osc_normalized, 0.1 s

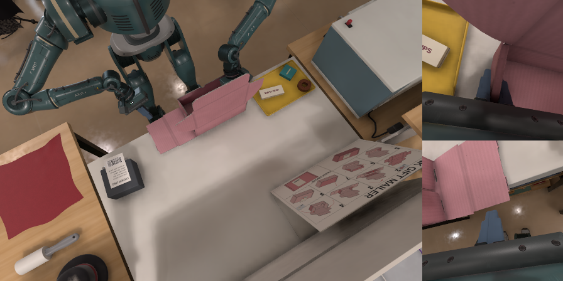R 338 -148 887, 45 24 -86, -2 -96 -28, 0. L 466 215 891, 50 0 -87, 1 -100 1, 9. Base. Camera 845 -88 1826, -29 11 -95, 48 87 -4

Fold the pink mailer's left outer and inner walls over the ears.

[-0.009, -0.020, -0.085, -0.086, -0.158, 0.021, 0.99, 0.000, 0.000, 0.000, 0.000, 0.000, 0.000, 1.00, 0.000, 0.000, 0.000]
